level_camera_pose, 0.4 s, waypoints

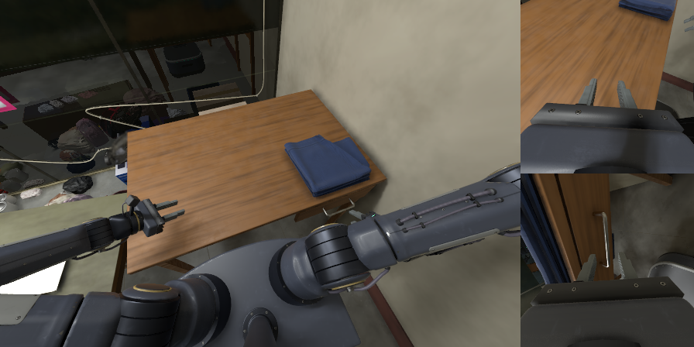R 384 759 269, -25 71 66, 26 70 -66, 41. L -292 632 261, 61 56 56, 68 0 -74, 38. Base. Head -17 57. Camera 1504, 0 84 54, 100 0 0
R596690317475571566526570434041 L427658315561556556568500426038 B500500500 E500500

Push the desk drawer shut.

R599683308472572563529569434056 L427658315561556556568500426054
